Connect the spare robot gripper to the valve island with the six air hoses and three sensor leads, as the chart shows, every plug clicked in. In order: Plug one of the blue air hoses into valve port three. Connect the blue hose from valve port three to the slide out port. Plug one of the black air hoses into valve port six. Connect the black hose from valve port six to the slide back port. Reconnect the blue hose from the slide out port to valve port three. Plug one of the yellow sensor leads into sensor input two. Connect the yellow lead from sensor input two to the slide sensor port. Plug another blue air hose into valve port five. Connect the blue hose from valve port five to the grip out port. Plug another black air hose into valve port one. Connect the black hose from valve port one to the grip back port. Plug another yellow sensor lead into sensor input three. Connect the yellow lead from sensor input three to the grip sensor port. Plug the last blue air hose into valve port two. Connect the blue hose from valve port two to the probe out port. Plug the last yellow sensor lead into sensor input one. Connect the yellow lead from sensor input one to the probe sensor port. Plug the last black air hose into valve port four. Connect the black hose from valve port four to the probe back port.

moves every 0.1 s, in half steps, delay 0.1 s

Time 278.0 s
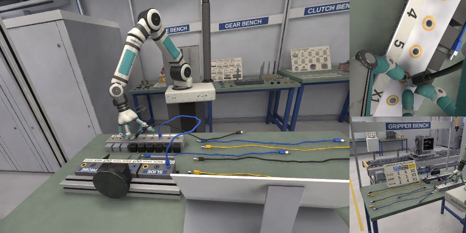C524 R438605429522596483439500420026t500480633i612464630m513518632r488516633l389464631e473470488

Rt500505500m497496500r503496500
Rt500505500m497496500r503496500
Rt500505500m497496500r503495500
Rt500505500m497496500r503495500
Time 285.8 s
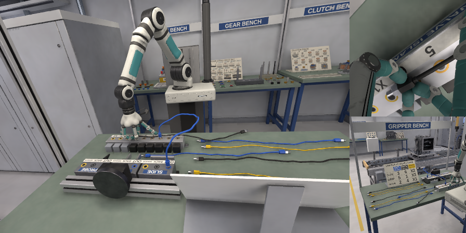C524 R437609432501600500479501402014t500484631i604466637m508512631r492512632l401466639e478469485

R499474502t500510493m496492494l506503504
R500462500m496492495l505503503
R504450505500500500500
R507442510500500497500r504492494l503502502
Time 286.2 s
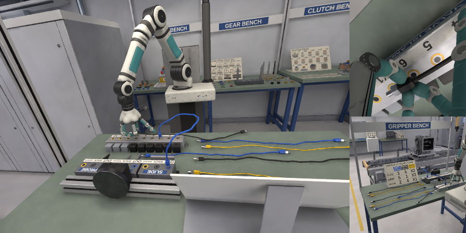C524 R437602432500600500479500402013t500484631i600468640m508512631r492511631l407469643e481466489

R514432518499498494500
R519426524498498493500
R524422531499498492500
R526420535500498490500
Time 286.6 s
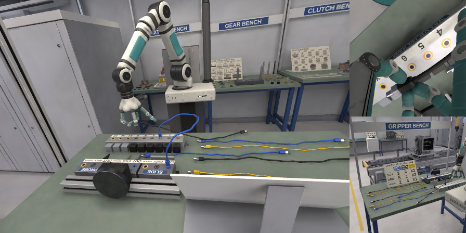C524 R442584438506600499481500402013t500484631i600468640m508512631r492511631l409471645e489460499

R528418536498498489500
R527418538498498489500
R528418536500498487500
R526420535500498487500
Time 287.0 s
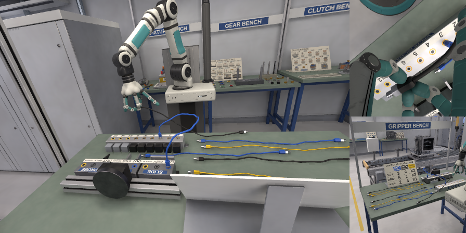C524 R447569445513599498482500402013t500484631i600468640m508512631r492511631l409471645e499456512

R526420535498498489500
R529420535498498489500
R531432531498500489500
R538450526500500490500
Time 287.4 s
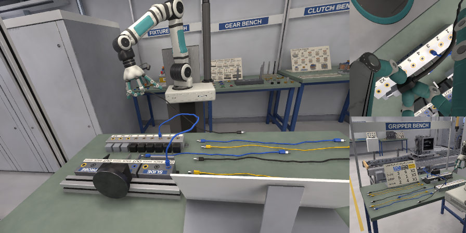C524 R454553452520598496482499402013t500484631i600468640m508512631r492511631l409471645e508455522

R550482517500498493500
R561514509499498494500
R569540502
R575556497
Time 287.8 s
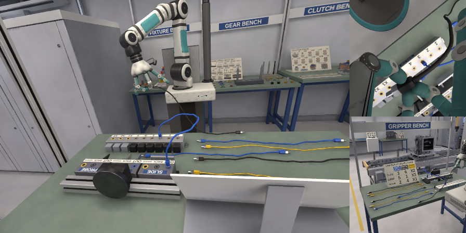C524 R467554454523597496483500401013t500484631i600468640m508512631r492511631l409471645e513455528

R578562496
R578562496m497491494r503491495
R578562496
R576560495
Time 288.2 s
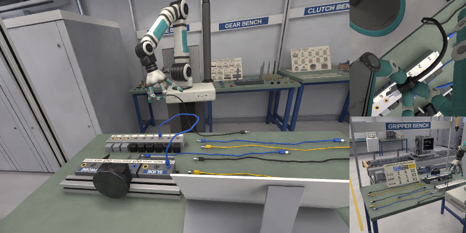C524 R484568453523597496483500401013t500484632i600468640m508511631r492511632l409471645e513455531

R574560491
R574558485
R569554475
R565550464
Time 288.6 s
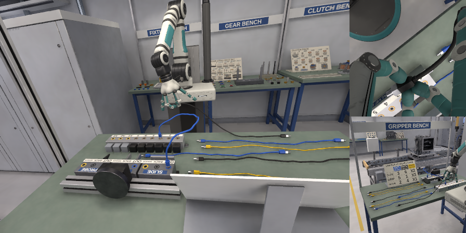C524 R500580449523597496483500401013t500484632i600468640m508511631r492511632l409471645e509455526

R562546454
R560544450
R558544446
R553544447t500511491m497493495
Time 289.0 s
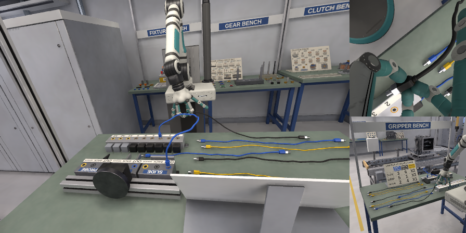C524 R514591439523597497483500401012t500483633i600468640m508510631r492510631l409471645e507456511

R539544452
R524544458
R502544464
R485544471
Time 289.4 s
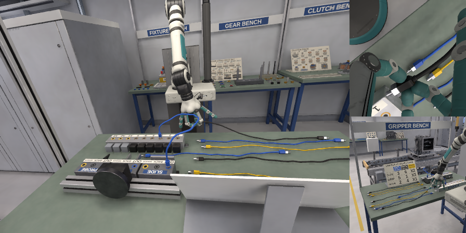C524 R519602429523597496483500401012t500483633i600468640m508510631r492510631l409471645e507459494

R477540478
R476534482t500512490m498494496r502493496
R482524487
R488516493
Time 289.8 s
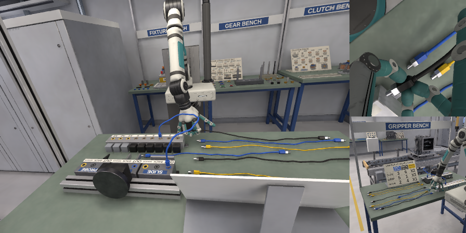C524 R515609425524597496483500401012t500483633i600468640m508511631r492510631l409471645e505463485

R494506498
R497500500
hold
hold
hold
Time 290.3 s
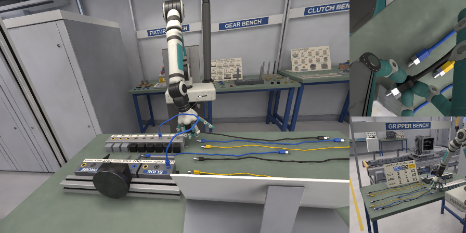C524 R515610424524597496483500401012t500483633i600468640m508511631r492510631l409471645e505464484

hold
R496498502
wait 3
R496506502
R492512501t500513489m498494497r501493496
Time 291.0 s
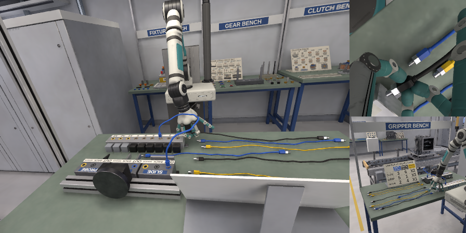C524 R514610424524597496483500401012t500483633i600468640m508511631r492510631l409471645e504464483

R483510502
R476504505
R482498504
R490494503
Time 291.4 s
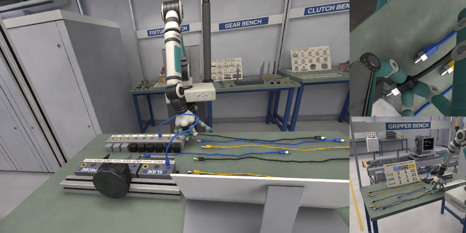C524 R511612425524597496484500401012t500484632i600468640m508511631r493511631l409471645e503465482

R492490501
R492486501
R490484500
R489484502
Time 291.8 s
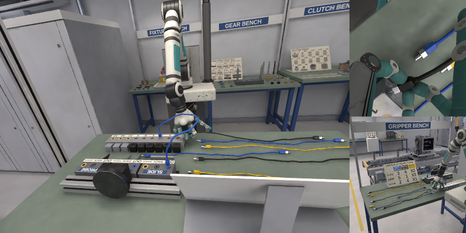C524 R510610425524597496483500401012t500485631i600468640m508511631r493511632l409471645e503464484

hold
hold
hold
hold
